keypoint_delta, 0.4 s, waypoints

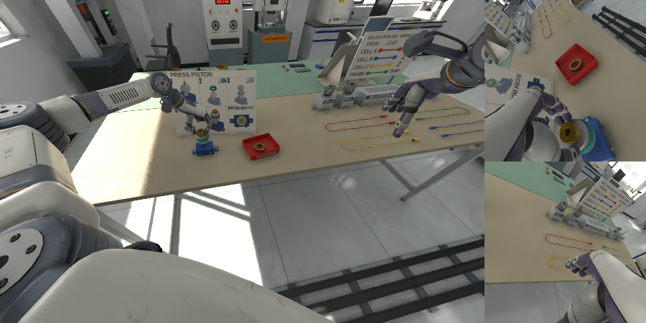R 384 238 353, 0 100 0, 37 0 93, 96, tips 15 -12 123, 21 106 124, 4 106 125, -13 107 122, -28 104 102. L -178 432 555, -2 100 -1, -95 -2 -31, 37, tips 15 -21 124, 23 -73 125, 7 -73 126, -10 -40 66, -21 -39 60. Head 22 49. Camera 1375, 0 75 66, 100 0 0

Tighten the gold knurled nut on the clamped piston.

R500500500499499500499499500 L498500499524500467485498534t500500500i500500500m500500500r500501499l501500499
